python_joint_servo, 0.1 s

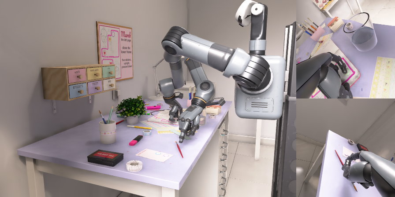R joints 114 28 -114 135 24 -46 112, 303 164 37, 4 7 -100, 56 82 8, 0, tips 35 77 95, 29 110 121, 6 40 65, -13 38 59. L joints 115 24 -109 101 133 -27 -36, 431 -150 13, 8 12 -99, 28 95 13, 12, tips 17 -26 108, 26 -66 108, 6 -44 74, -13 -40 66. Torso joints 496. Base. Camera 155 1147 376, 31 -94 -17, -95 -31 -2
right.servo_j([1.983, 0.486, -1.988, 2.349, 0.413, -0.800, 1.962])
right.gripper.move(0.000)
right.move_thumb(0.035, 0.077, 0.095)
right.move_index(0.029, 0.110, 0.121)
right.move_middle(0.006, 0.040, 0.065)
right.move_ring(-0.013, 0.038, 0.059)
left.servo_j([2.008, 0.414, -1.904, 1.761, 2.314, -0.467, -0.630])
left.gripper.move(0.012)
left.move_thumb(0.017, -0.026, 0.108)
left.move_index(0.026, -0.066, 0.108)
left.move_middle(0.006, -0.044, 0.074)
left.move_ring(-0.013, -0.040, 0.066)
torso.move(0.496)
base.move(0.000, 0.000, 0.000)

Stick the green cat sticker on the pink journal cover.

right.servo_j([1.981, 0.488, -1.988, 2.347, 0.413, -0.797, 1.961])
right.move_index(0.030, 0.110, 0.121)
left.servo_j([1.995, 0.404, -1.913, 1.756, 2.304, -0.457, -0.630])
left.gripper.move(0.013)
left.move_index(0.026, -0.067, 0.109)
left.move_middle(0.006, -0.044, 0.075)
left.move_ring(-0.013, -0.040, 0.067)
base.move(0.000, 0.000, 0.001)
